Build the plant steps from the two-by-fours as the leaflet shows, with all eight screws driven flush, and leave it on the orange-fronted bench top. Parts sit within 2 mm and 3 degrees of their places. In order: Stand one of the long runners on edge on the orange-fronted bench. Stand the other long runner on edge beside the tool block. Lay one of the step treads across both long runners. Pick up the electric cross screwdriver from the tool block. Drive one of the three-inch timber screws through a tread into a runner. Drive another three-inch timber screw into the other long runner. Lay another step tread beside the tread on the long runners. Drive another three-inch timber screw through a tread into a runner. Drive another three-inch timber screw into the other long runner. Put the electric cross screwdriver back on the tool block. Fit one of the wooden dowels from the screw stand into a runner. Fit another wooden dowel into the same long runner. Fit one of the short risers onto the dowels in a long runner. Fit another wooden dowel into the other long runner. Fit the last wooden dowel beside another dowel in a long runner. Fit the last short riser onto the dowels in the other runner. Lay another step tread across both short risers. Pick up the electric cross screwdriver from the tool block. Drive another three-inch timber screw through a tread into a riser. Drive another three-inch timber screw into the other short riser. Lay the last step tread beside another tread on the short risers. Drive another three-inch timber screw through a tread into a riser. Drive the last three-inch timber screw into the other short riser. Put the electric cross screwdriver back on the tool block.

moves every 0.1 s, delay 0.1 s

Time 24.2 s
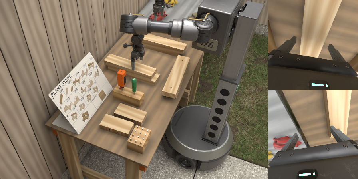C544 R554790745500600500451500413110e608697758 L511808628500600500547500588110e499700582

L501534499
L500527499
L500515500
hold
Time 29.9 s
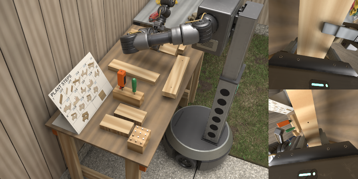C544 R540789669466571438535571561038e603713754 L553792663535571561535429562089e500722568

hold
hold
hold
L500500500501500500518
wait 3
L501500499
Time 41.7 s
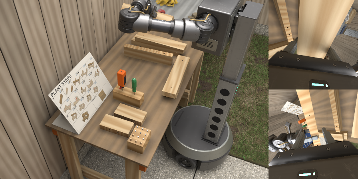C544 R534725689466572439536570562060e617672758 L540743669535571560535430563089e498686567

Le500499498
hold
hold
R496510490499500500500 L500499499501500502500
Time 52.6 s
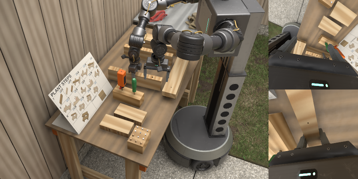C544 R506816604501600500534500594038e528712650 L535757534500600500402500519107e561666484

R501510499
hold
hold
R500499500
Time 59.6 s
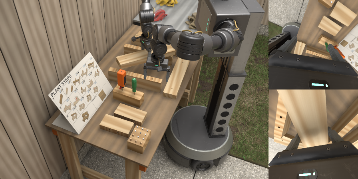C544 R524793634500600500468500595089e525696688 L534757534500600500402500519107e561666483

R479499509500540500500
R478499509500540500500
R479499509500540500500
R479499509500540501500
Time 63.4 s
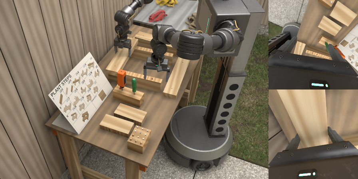C544 R486804650500600500594500466093e525709689 L534757535500600500402500521107e560666485

R502463503500498500500 L467509526500530500500
R515452511500494500500 L467508526500535500500
R531452522500489500500e509453541 L468508524500537501466
R542456529500484500500e514453547 L470507524500538501500e480501532
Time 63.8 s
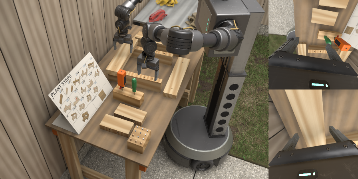C544 R488793651500600500595500469106e526701693 L522761544501600500417500555086e550667496

R546459531500481499500e518452545 L471507523500539501500
R545462531500479499500e521458543 L471506523500539501500
R544465531500478499500 L471508522500539501500
R543465529500479499500 L471507522500538501500
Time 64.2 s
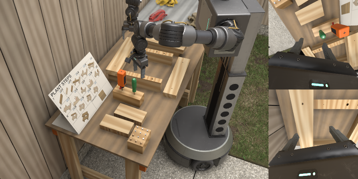C544 R504777662499600500600501492106e532684711 L510764553500600500455500589066e543668508

R542466528500481499500 L471507522500538500500
R538470526501484499500e526470528 L470507523500537500500
R534474523501487499500e525470522 L470507524500535501500
R528478519500491499500e523476519 L471507522500530501500e489510536
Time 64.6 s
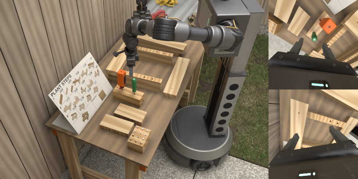C544 R520764673499600500598501517106e543673725 L499766562501600500503500600066e538670522

R522482515500494499500 L473507520500525501500e490513532
R513489509500496499500 L477506517500519500500
L481505514500514500500
L488503508500508501500
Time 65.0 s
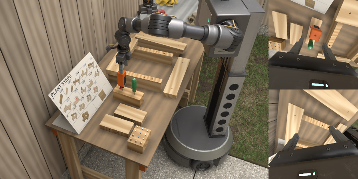C544 R529757679499600500596501527106e550666732 L489769570500600500538500593066e534674535

L495502503
hold
L501499500500500500500
hold
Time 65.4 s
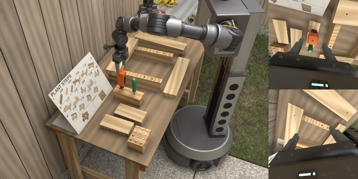C544 R529757679500600500596500527106e550666732 L486770572500600500544500590066e533675539

hold
hold
hold
hold
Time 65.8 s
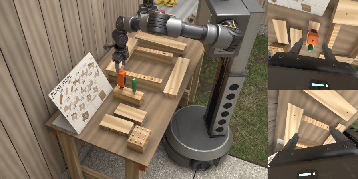C544 R529757679500600500596500527106e550666732 L486770573500600500544500590066e533675539

R500500499
hold
hold
hold
R500500500 L500514499
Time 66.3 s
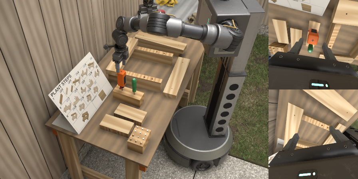C544 R529757679500600500596500527106e550666732 L486770573500600500544500590066e533675539

L501529498500499500500e494526496
L502541498e493535496
L500543498
L500541499
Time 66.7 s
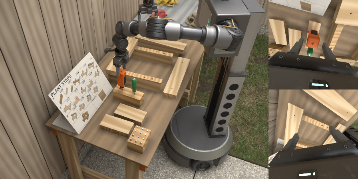C544 R529757679500600500596500527106e550666732 L486779572500600500544500590066e531683538

L500535500
L501528501
L500521500
L500513500
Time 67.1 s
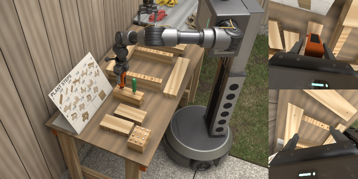C544 R529757679500600500596500527106e550666732 L486793572500600500544500590066e530693540

hold
hold
hold
L501499500500500500460
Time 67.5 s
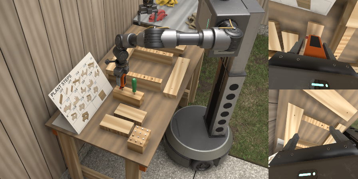C544 R529757679500600500596500527106e550666732 L486796572500600500544500590066e530696541

hold
hold
hold
hold
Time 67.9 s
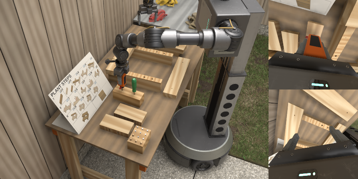C544 R529757679500600500596500527106e550666732 L486796572500600500544500590042e530695540

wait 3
L500486499
L500472499
L499457499
L500450499
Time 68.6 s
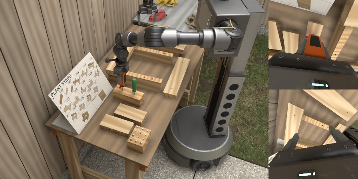C544 R528757679500600500596500527106e550666732 L486792572500600500544500590042e530692539

L501441497
L504438491
L510450471
L517469450
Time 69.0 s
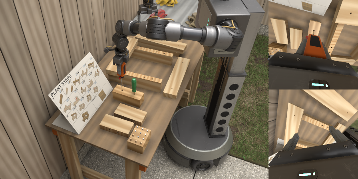C544 R528757679500600500596500527106e550666732 L486771571500600500544500590042e533678536

L521489435
L522499431
L522505431
L522505432
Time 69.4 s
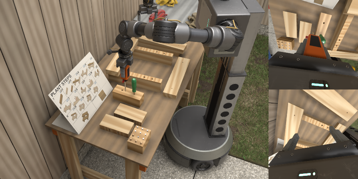C544 R529757679500600500596500527106e550666732 L493764549500600500544500590042e539671515

L522504433
L523504433e531509447
L522505435
L521506438
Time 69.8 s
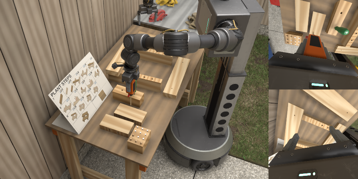C544 R528757679500600500596500527106e550666732 L501766523500600500544500590042e550673493

L518508445
L515509454
L510513470
L506516482e507518488
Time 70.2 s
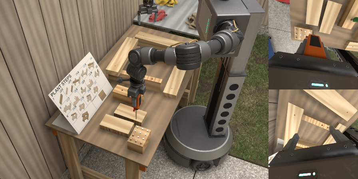C544 R529757679500600500596500527106e550666732 L508770501500600500544500590042e560676480

L503512492
hold
hold
hold
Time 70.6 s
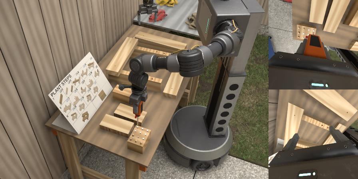C544 R528757679500600500596500527106e550666732 L510775496500600500544500590042e562681476

hold
hold
hold
L500498501
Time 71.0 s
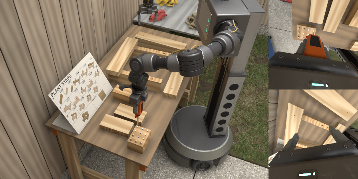C544 R529757679500600500596500527106e550666732 L510774496500600500544500590042e562681476

hold
hold
hold
hold
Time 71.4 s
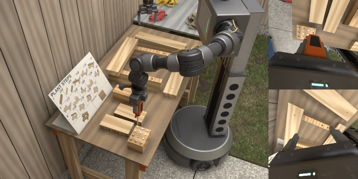C544 R529757679500600500596500527106e550666732 L510774496500600500544500590042e562681476

L500504500
L500508500
L500509501
L500506501
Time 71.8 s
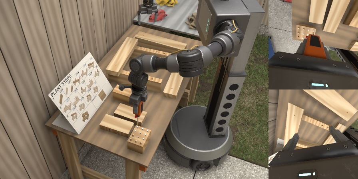C544 R529757679500600500596500527106e550666732 L510776496500600500544500590042e562682476

L500504500
L500502500
L500502500
hold
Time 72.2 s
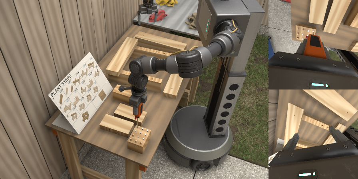C544 R529757679500600500596500527106e550666732 L509778496500600500544500590042e561683477

hold
hold
hold
L501497499
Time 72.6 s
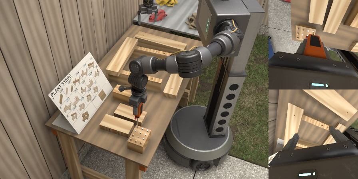C544 R529757679500600500596500527106e550666732 L509778496500600500544500590042e561683477

L501492499
L500487500
L500483501
L500482501
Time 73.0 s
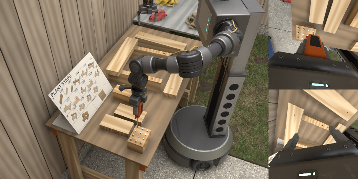C544 R528757679500600500596500527106e550666732 L509776496500600500544500590042e562682476

L500481501
L500481501
L500481500
L501480500
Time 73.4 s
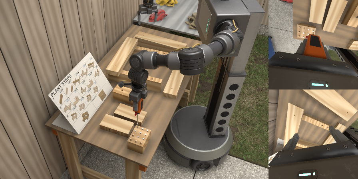C544 R529757679500600500596500527106e550666732 L509770496500600500544500590042e563679476

L501480500
L500479501
L500479501
L500479501
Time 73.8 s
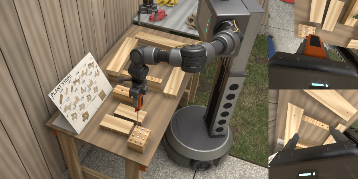C544 R529757679500600500596500527106e550666732 L509762496500600500544500590042e564675476

L501482500
L501488500
hold
L500498500
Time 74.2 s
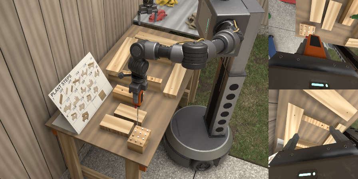C544 R529757679500600500596500527106e550666732 L509756496500600500544500590042e565672477

hold
hold
hold
L501490501e502491502
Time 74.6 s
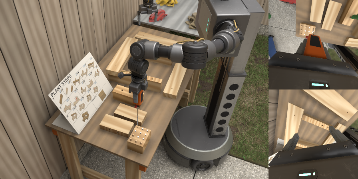C544 R528757679500600500596500527106e550666732 L509756496500600500544500590042e565672477

L501480500e504483504
L500472500e505476507
L501471500e505479506
L500479501e504486504
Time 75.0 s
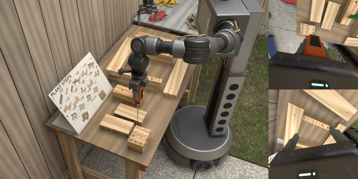C544 R529757679500600500596500527106e550666732 L509749496500600500544500590042e566667478

hold
hold
hold
hold
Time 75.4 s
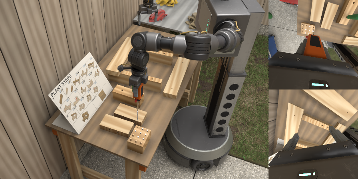C544 R528757679500600500596500527106e550666732 L509745496500600500544500590042e567664479

B500500499
B500500493
B500500480
B500500464
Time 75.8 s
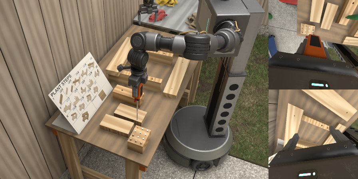C544 R529757680500600500596500526106e551666732 L508745498500600500545500589042e566664480

R501500503 L499498503 B500500450
R501501504500501500500 B500500440
L500498504 B500500432
B500500427
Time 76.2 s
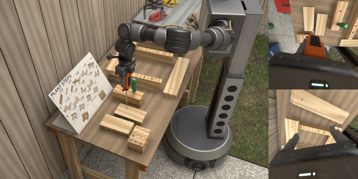C544 R541757696500600500599500510106e568666743 L492745519500600500558500582042e549664491

B500500426
L500498500 B500500426
R501499500 B500500429
B500500436
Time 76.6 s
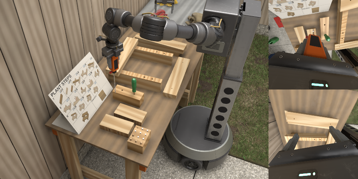C544 R562757716500600500599500488106e598666755 L475745554500600500574500567042e525664514

B500500447
L501499498 B500500458
R500499498 L501499497 B500500473
B500500488
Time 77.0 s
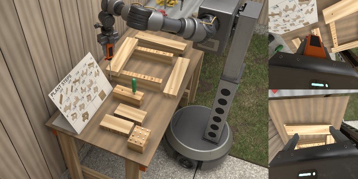C544 R579757727500600500597500474106e623666760 L469745579500600499583500555042e510664534

R498499497 L500499496 B507500502
B521500513
R497501500 B534501522
L495503503 B538501524
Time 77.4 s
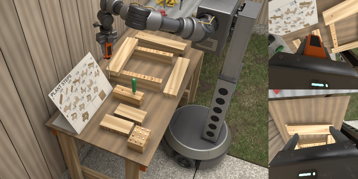C544 R574756727499600501597501475106e620666762 L466744578499600500583501556042e507664536

R495503503499499499500 L495503502 B529500517
L501499500 B514500507
R508497498500500501500 L508494498
hold
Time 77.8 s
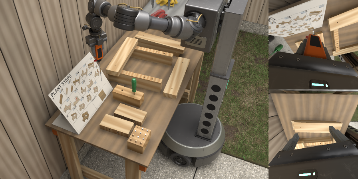C544 R555758731502600499598498480106e602666766 L453747577502600499580499560042e500664535

hold
hold
hold
hold
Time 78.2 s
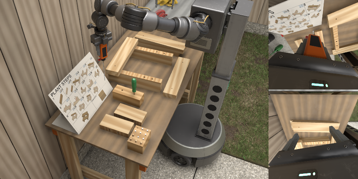C544 R561755728499600500598501480106e603666766 L460743575499600500580501560042e501663534

R493504504
hold
hold
hold
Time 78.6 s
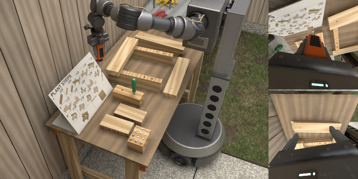C544 R558757730501600500598499480106e602666766 L456746577500600499580500560042e500664535

L505489511
L506483527e502482517
L514481546e500478529
L523486559e497482537
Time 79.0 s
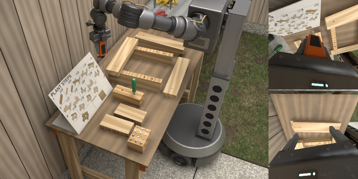C544 R558757729501600500598500480106e602666766 L459742582500600500580500560042e501661537

L529492566e494490541
L528496568e493494546
L526499568e494496549
L525500568e496497552
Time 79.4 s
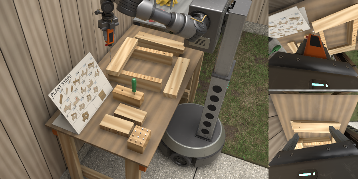C544 R559757729500600500598500479106e602666766 L470739607500600499580501560042e499656553

L526500568e500496555
L528498569e506492558
L528498569e511491561
L527498568e513496561
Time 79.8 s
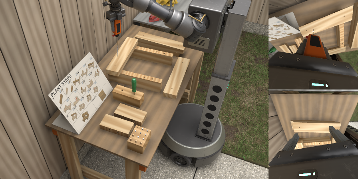C544 R559757729500600500598500480106e602666766 L480739633500600499580500560042e499654574

L526498568e514502561
L526499568e517505562
L525499566e522506561
L525500563e526507559
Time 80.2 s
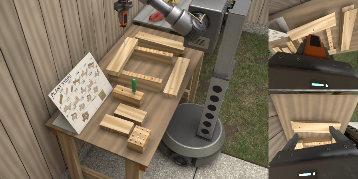C544 R559757729500600500598500480106e602666766 L490739660500600499580500560042e505654598

L522501556
L519504547
L513511532
L507515518
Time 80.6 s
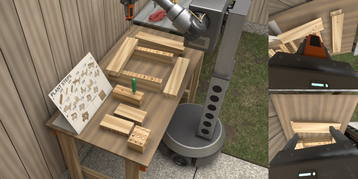C544 R559757730500600500598500480106e602666766 L499740681500600499580500560042e515658619

L502511507
hold
L500500499
L501499499
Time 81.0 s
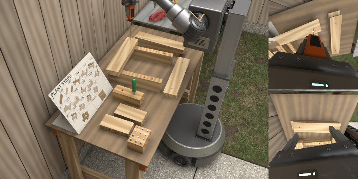C544 R559757729500600500598500480106e602666766 L499744684500600500580500560042e517662624

hold
hold
hold
hold
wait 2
